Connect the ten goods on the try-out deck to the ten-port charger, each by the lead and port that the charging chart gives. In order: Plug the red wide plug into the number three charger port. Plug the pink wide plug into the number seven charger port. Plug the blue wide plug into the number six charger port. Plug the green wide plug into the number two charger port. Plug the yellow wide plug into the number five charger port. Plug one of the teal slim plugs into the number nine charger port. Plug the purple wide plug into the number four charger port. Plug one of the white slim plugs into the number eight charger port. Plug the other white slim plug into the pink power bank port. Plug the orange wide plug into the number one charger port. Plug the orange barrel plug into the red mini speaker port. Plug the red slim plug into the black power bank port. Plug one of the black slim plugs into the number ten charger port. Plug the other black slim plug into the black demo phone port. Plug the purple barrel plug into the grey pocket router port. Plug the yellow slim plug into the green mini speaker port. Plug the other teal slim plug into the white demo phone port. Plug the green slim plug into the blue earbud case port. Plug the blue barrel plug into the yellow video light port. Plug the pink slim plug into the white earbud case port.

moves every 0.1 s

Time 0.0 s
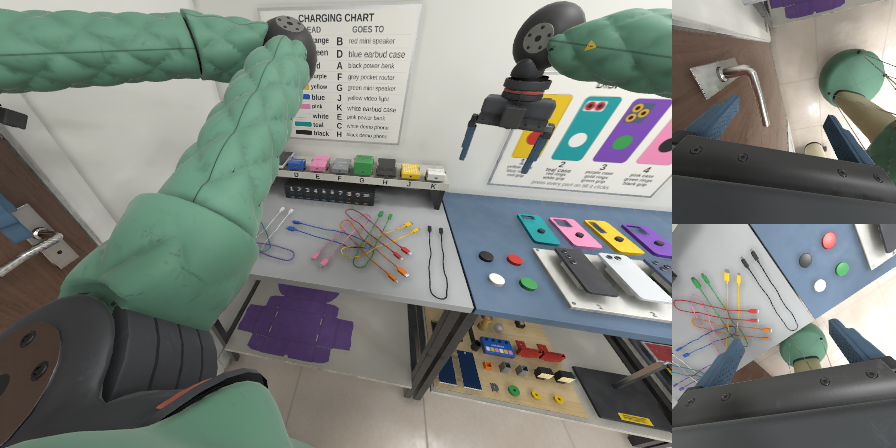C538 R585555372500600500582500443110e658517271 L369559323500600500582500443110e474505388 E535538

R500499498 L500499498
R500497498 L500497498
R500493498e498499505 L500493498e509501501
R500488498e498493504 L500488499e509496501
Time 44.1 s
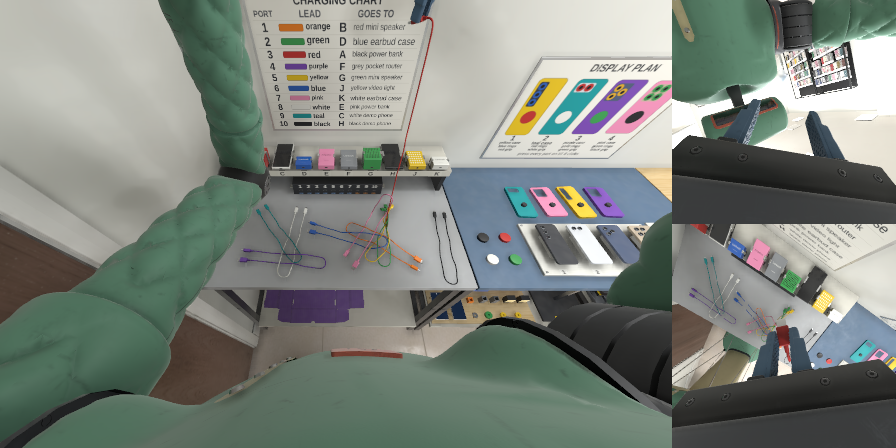C555 R542539410488599512570500571015e651514336 L502498296561533428577453543060e444597349 E491554

L531536528
L511515510501497501500
hold
hold
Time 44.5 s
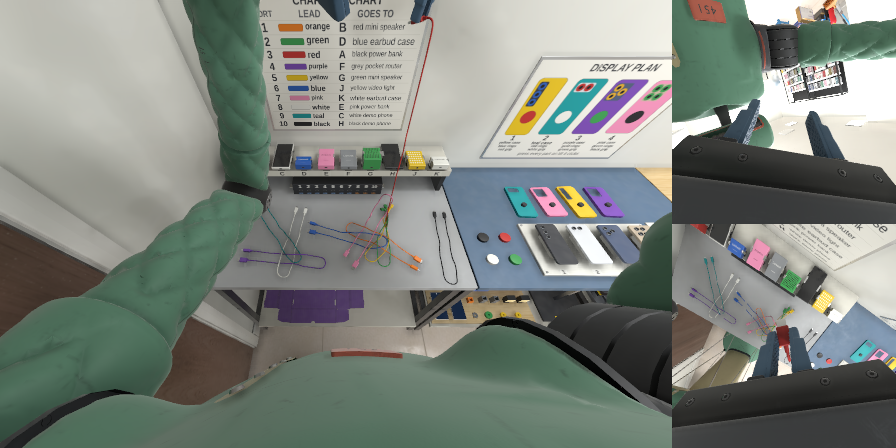C555 R542539410488599512570500571015e650514336 L507505301563534430576454546060e444606345 E491554

hold
hold
hold
L497498499
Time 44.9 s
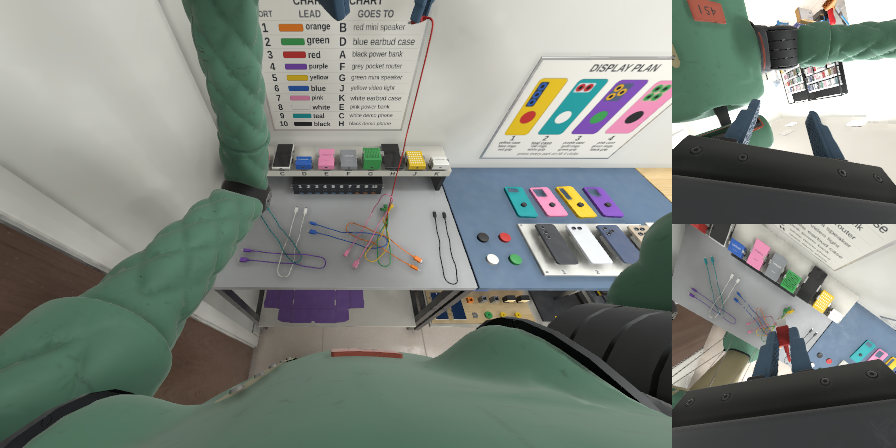C555 R542539411488599512570500571015e651514336 L507505301563535431576453546060e443606345 E491554

hold
hold
hold
hold
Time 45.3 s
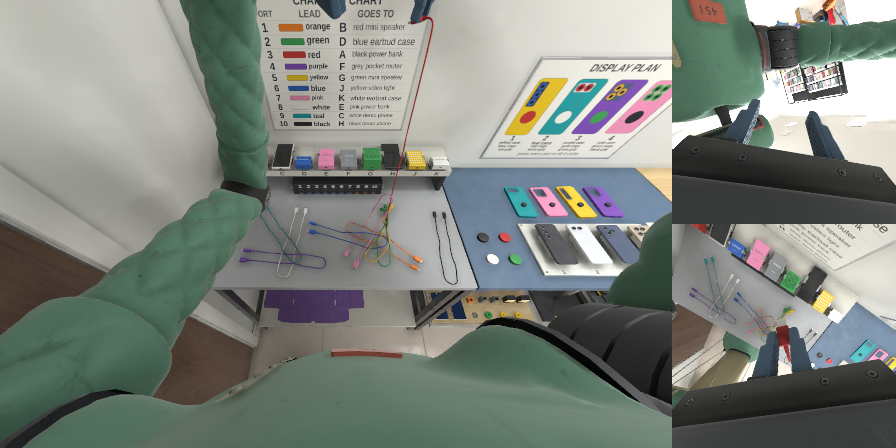C555 R542539410488599512570500571015e650514336 L507505301563535431576453546060e443606346 E491554

L516523513502497501500
L534548527503494503500e500539481
L540561531504493504500e499544476
L539564529506493505500e495539477
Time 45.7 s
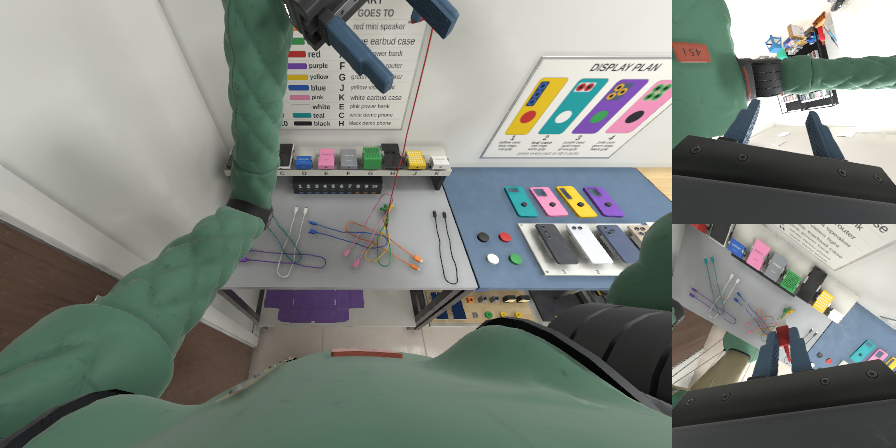C555 R542539411488599512570500571015e650514336 L520525312567541437574454549060e443617340 E491554

L537568526507493506500e491535477
L534569522508494507500e489531479
L531570520510495508500e487526481
L529570518511496509500e481519486
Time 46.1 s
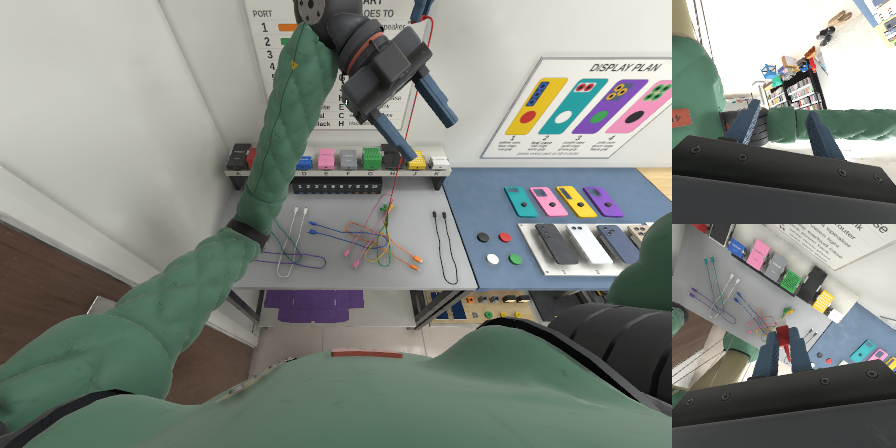C555 R542539410488599512570500571015e650514336 L535554322566554448575456549060e439631331 E491554

L526571516512497509500e456500499
L522571514513497510500e445486507
L517569514514497510500e461490504
L514566513515499510500e482500498
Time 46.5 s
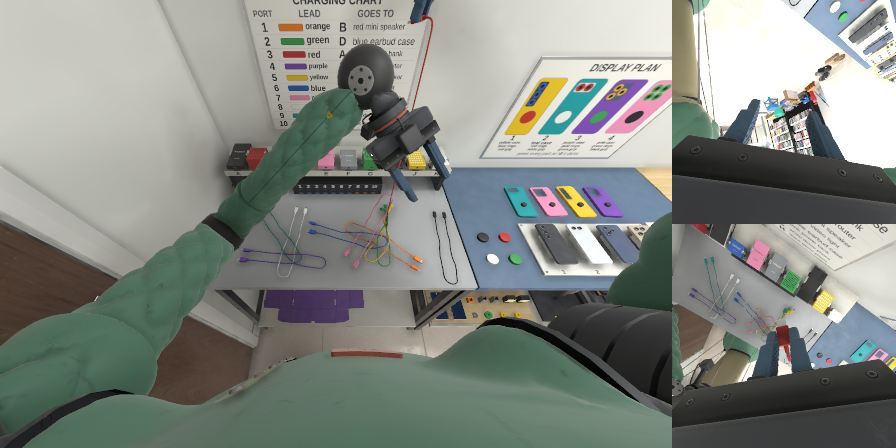C555 R542539411488599512570500571015e651514336 L544584328558571461580459544060e423629331 E491554

L513565511515500510500
L510564511516500511500
L506565512518501512500e489497500
R498498498 L503568514520502513500e491496501
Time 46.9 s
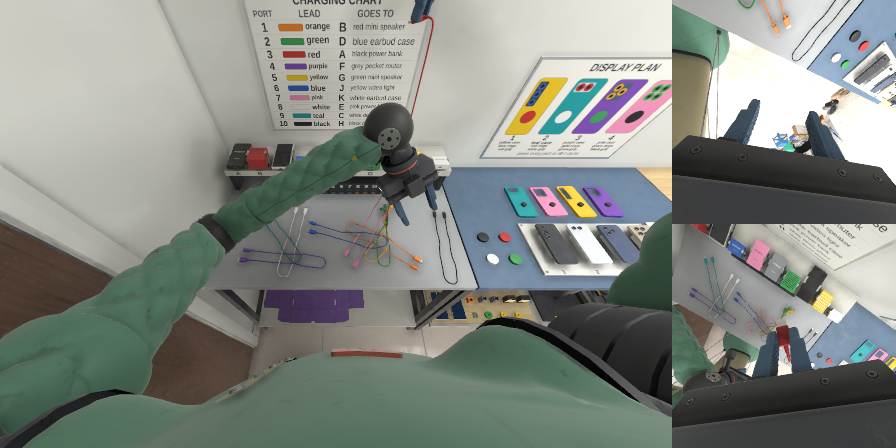C555 R542539411488599512570500571015e650514336 L548613334544587480587464533060e418629330 E491554

L499568516522503515500e492492504
L495564517524504516500e493488508
L492557518524505515500e494485510
L490551519524506515500e496483511
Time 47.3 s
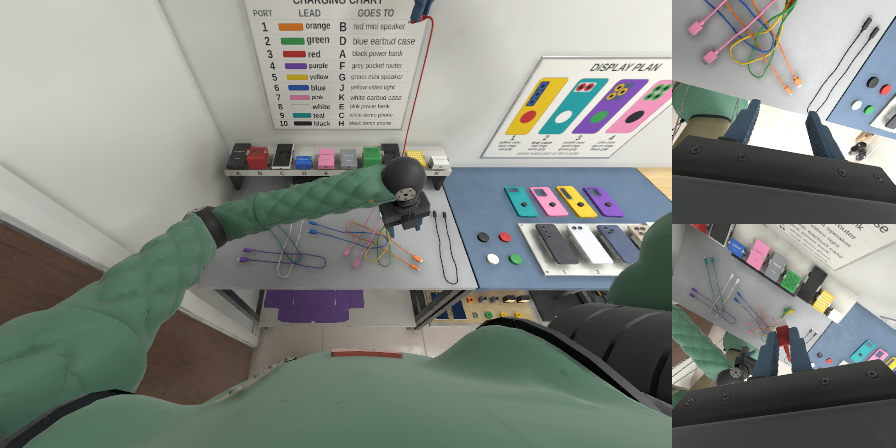C555 R542539411488599512570500571015e650514336 L546640342522597509596477516060e415625332 E491554

L488541520523506515500e498482511
L487534519523506515500e500478514
L489527515523506514500e504463523
L491519510520505512500e509452528
